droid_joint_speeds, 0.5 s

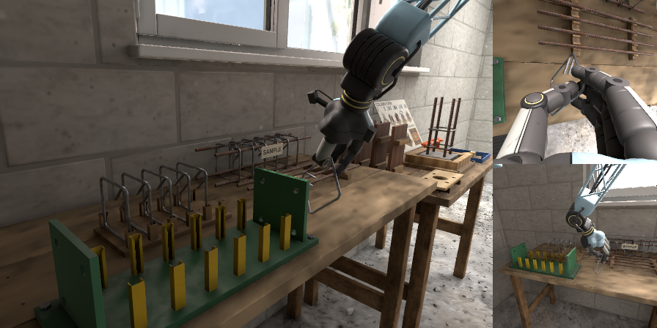R joints 89 85 37 126 13 -55 -5, 442 -401 122, 42 -39 -82, -22 -92 32, 0, tips 0 -6 173, 30 2 177, 0 12 180, -30 2 176. Torso joints 830. Camera 132 344 318, 58 -78 -25, -80 -60 2

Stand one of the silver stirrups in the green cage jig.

[0.26, 0.27, -0.28, 0.04, -1.06, -0.31, 0.36, 1.00, 0.000, 0.000, 0.000, 0.000, 0.000, 0.000, 0.000, 0.000, 0.000, 0.000, 0.000, 0.000, 0.001]
